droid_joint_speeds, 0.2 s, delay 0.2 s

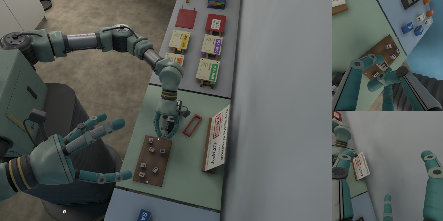R joints 2 113 38 140 -121 43 -54, 430 -219 528, 88 43 -20, 47 -82 32, 142, tips 0 -82 147, 71 41 147, -71 41 147. L joints 79 22 -81 77 -87 77 -82, 539 -41 145, -16 -67 -72, -23 -69 69, 29, tips 0 -28 102, 16 -9 146, -18 -9 147. Torso joints 350. Camera 526 -412 959, 3 51 -86, 100 -6 0

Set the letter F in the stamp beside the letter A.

[0.00, 0.00, 0.00, 0.00, 0.00, 0.00, -0.01, 0.00, 0.000, 0.000, 0.000, 0.000, 0.000, 0.000, 0.000, 0.000, 0.000, 0.01, 0.26, 0.02, -0.48, 0.18, 0.43, -0.85, 0.90, 0.000, 0.000, 0.000, 0.000, 0.000, 0.000, 0.000, 0.000, 0.000, 0.000]
